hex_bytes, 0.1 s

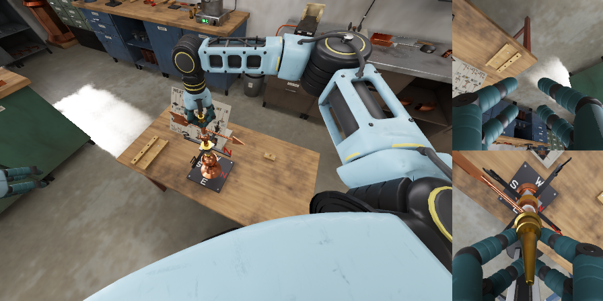R -86 398 380, 0 100 0, 96 0 27, 18, tips 19 -16 131, 19 18 131, -19 6 127, -19 -5 127. L -525 385 148, -17 87 47, -94 0 -34, 21, tips 19 19 131, 19 -19 131, -19 -19 131, -19 19 131. Base. Camera 854, 0 84 54, 100 0 0

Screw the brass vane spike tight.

7FD8148007FA7FE702D557FE7D780780083D80E8008288078007D88077FF804803800800800CEF800800800800800800800800800800800800800800800
